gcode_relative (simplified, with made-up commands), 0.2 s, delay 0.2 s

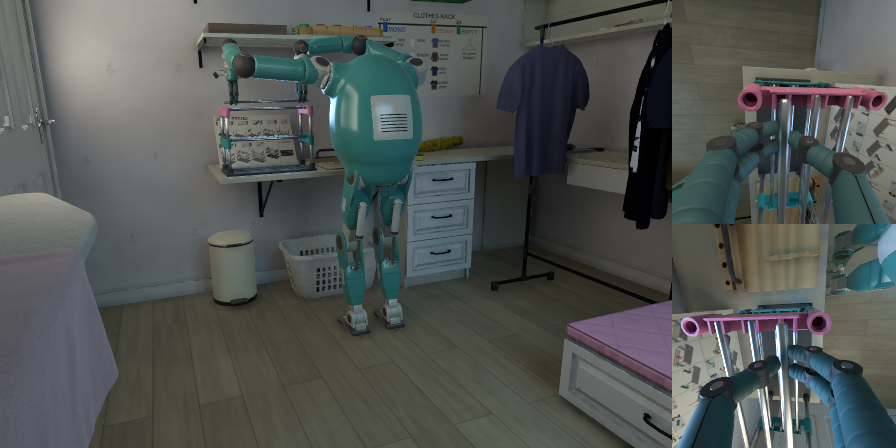R 304 240 1092, 14 1 -99, -99 -1 -14, 6, tips 0 -11 143, 12 11 145, -12 11 145. L 297 564 1090, 15 0 -99, 99 0 15, 5, tips 0 11 144, 12 -11 146, -12 -11 146. Base. Camera -1999 881 1067, 92 -32 -24, -34 -94 -2

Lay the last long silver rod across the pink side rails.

T1 G91 G1 X0.0 Y0.0 Z0.0 A0.0 B0.0 C0.0 S0.0
T2 G91 G1 X0.0 Y0.0 Z0.0 A0.0 B0.0 C0.0 S0.0
